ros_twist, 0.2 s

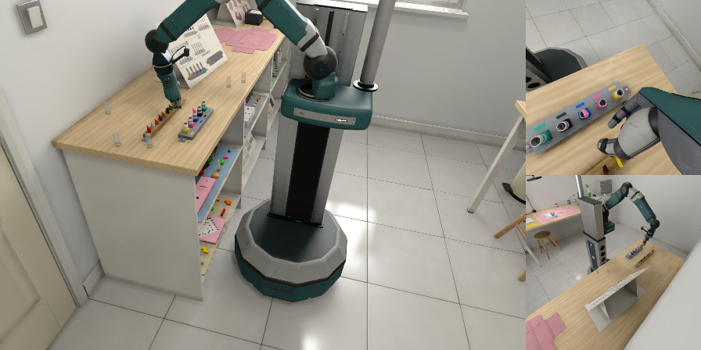R 118 -493 900, -59 -8 -80, 74 35 -58, 12, tips 15 28 124, 15 66 126, 7 44 74. Base. Camera 1239 57 1526, -77 -14 -62, -23 97 6

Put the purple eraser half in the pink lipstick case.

twist: {linear: {x: 0.020, y: -0.056, z: 0.001}, angular: {x: -0.60, y: -0.01, z: -1.34}}
gripper: {position: 0.012}
thumb: {thumb_x: 0.000, thumb_y: 0.000, thumb_z: 0.000}
index: {index_x: 0.000, index_y: 0.000, index_z: 0.000}
middle: {middle_x: 0.000, middle_y: 0.000, middle_z: 0.000}
cmd_vel: {linear: {x: 0.000, y: 0.000}, angular: {z: 0.00}}
